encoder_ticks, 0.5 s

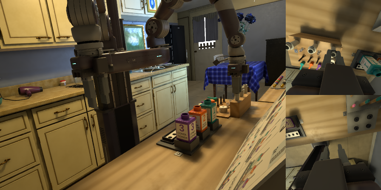R joints 40 21 19 124 0 15 -41, 284 -374 229, -1 1 -100, 1 -100 -1, 30. L joints 9 40 34 88 0 18 -9, 440 251 126, 0 0 -100, 2 -100 0, 18. Torso joints 877. Base. Camera 715 -634 347, -69 69 -23, 72 68 -11
2499,2292,2266,3464,2050,2224,1585,30,2155,2498,2429,3051,2050,2258,1951,18,877,0,0,2048

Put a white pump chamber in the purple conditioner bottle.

2500,2291,2266,3464,2051,2223,1584,30,2153,2402,2408,3108,2048,2318,1954,13,877,0,0,2048
